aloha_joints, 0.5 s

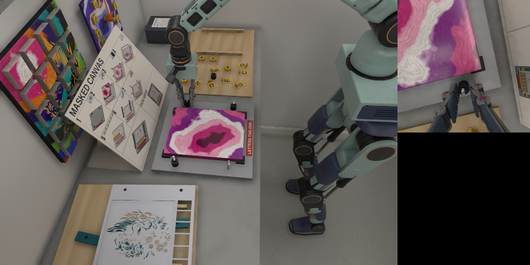R joints -4 52 -2 80 2 48 -87, 615 28 51, 0 0 -100, 100 -2 0, 21. Torso joints 425. Base. Camera 446 759 799, 11 -61 -78, -99 -11 -6
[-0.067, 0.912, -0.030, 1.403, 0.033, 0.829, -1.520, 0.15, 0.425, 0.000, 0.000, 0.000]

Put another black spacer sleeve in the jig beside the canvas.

[-0.063, 0.925, -0.026, 1.400, 0.034, 0.821, -1.523, 0.09, 0.425, 0.000, 0.000, 0.000]
